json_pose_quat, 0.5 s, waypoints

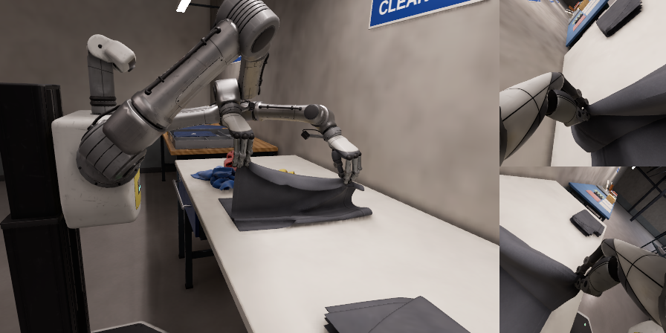R 429 -89 1016, 0 -1 -100, 7 -100 1, 0, tips 17 39 134, 26 53 135, 2 52 136, -11 50 131. L 787 -116 946, 18 -5 -98, -17 98 -8, 0, tips 17 -42 135, 26 -56 136, 7 -53 136, -11 -51 132. Base. Camera 146 -919 1227, 33 91 -24, 94 -34 3
{"right": {"position": [0.429, -0.089, 1.016], "rotation": [0.006, 0.999, 0.035, 0.001], "gripper": 0.000, "thumb": [0.017, 0.039, 0.134], "index": [0.026, 0.053, 0.135], "middle": [0.002, 0.052, 0.136], "ring": [-0.011, 0.050, 0.131]}, "left": {"position": [0.787, -0.116, 0.946], "rotation": [0.089, -0.088, 0.992, -0.032], "gripper": 0.000, "thumb": [0.017, -0.042, 0.135], "index": [0.026, -0.056, 0.136], "middle": [0.007, -0.053, 0.136], "ring": [-0.011, -0.051, 0.132]}, "base": [0.000, 0.000, 0.000]}

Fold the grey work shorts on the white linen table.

{"right": {"position": [0.429, -0.127, 1.033], "rotation": [-0.001, 0.999, 0.035, 0.002], "thumb": [0.020, 0.070, 0.121], "index": [0.020, 0.036, 0.128], "middle": [0.005, 0.042, 0.130], "ring": [-0.011, 0.052, 0.132]}, "left": {"position": [0.789, -0.139, 0.958], "rotation": [0.093, -0.098, 0.990, -0.024], "thumb": [0.019, -0.059, 0.129], "index": [0.023, -0.047, 0.133], "middle": [0.006, -0.047, 0.133]}}
